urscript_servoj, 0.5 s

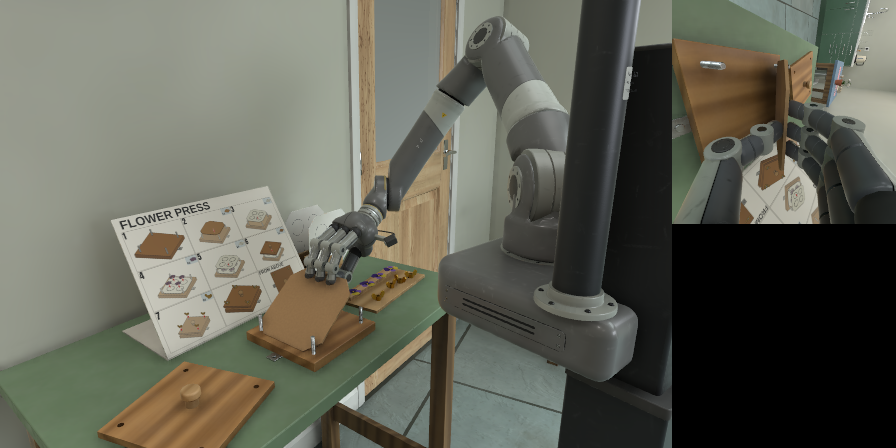R joints 41 48 40 121 21 57 -156, 442 189 919, -21 84 -50, -12 48 87, 0, tips 0 -12 175, 30 9 177, 0 9 177, -30 9 177. Torso joints 753. Base. Camera -293 671 1279, 79 -55 -27, -58 -81 -3
servoj([0.7095, 0.8378, 0.6961, 2.1202, 0.3694, 1.0003, -2.7289])
rq_move(255)
set_thumb([0.000, -0.012, 0.175])
set_index([0.030, 0.009, 0.177])
set_middle([0.000, 0.009, 0.177])
set_ring([-0.030, 0.009, 0.177])
set_torso([0.753])
set_base([0.000, 0.000, 0.0000])

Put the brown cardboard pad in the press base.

servoj([0.7474, 0.9396, 0.6941, 2.0801, 0.2839, 0.9664, -2.7083])
rq_move(247)
set_thumb([0.000, -0.016, 0.175])
set_index([0.030, 0.014, 0.177])
set_middle([0.000, 0.014, 0.177])
set_ring([-0.030, 0.014, 0.177])
